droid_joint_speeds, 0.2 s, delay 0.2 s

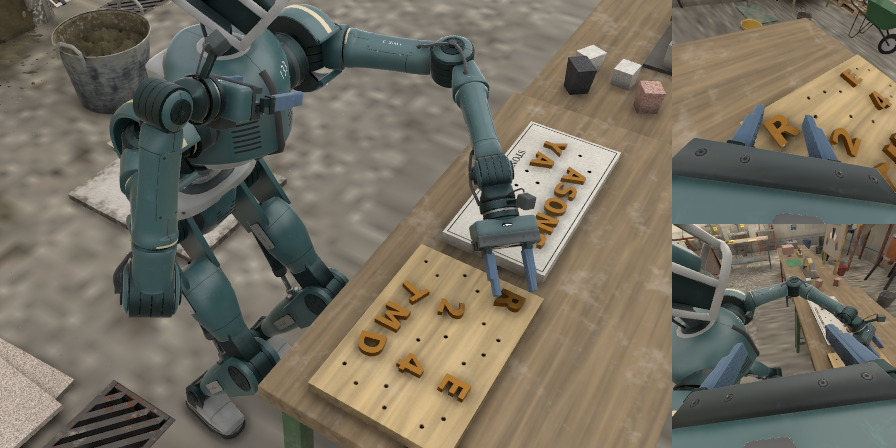R joints 78 44 -4 114 -50 93 -5, 279 -164 375, 2 93 -38, 99 4 13, 110. L joints 94 23 -103 72 -92 24 11, 679 6 41, 60 -57 -56, -69 -72 -1, 54. Torso joints 299. Base. Camera 947 -882 1020, -43 58 -69, 80 60 1

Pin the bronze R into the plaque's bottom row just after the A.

[0.00, 0.00, 0.00, 0.00, 0.00, 0.00, 0.00, 0.00, -0.05, -0.01, -0.04, 0.01, -0.10, -0.06, 0.08, 0.37, 0.000, 0.000, 0.000, 0.00]
